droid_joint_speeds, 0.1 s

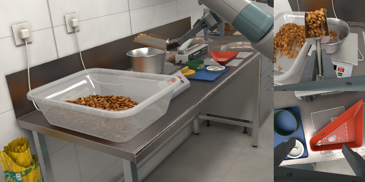R joints 107 23 -96 55 -78 100 -148, 762 -231 169, 0 0 -100, 0 -100 0, 128. L joints 140 33 -117 138 -100 101 -48, 534 272 254, 64 51 -57, 62 -78 0, 14. Torso joints 585. Base. Camera -396 1210 508, 76 -56 -33, -61 -78 -10

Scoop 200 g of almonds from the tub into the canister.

[0.00, 0.01, 0.00, 0.02, 0.00, -0.01, 0.01, 0.00, -0.02, -0.22, 0.22, -0.27, 0.40, -0.09, -0.04, 1.00, 0.004, 0.000, 0.000, 0.00]
